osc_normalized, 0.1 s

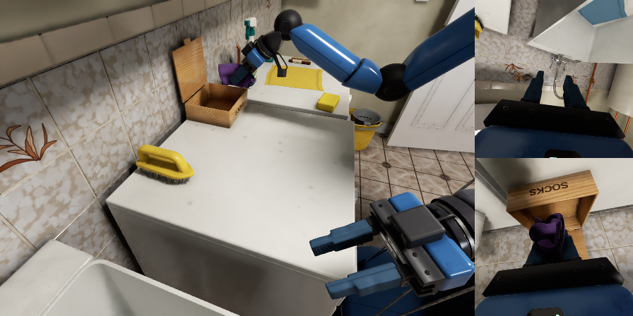R 740 -330 991, 66 -9 -75, 14 99 0, 29. L 495 286 1023, 87 30 -39, -34 94 -3, 40. Base. Camera 575 443 1308, 16 -75 -65, -98 -21 0

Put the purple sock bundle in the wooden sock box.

[0.107, -0.033, -0.041, 0.005, 0.037, -0.007, 0.40, 0.000, 0.000, 0.000, 0.000, 0.000, 0.000, 0.14, 0.000, 0.000, 0.000]
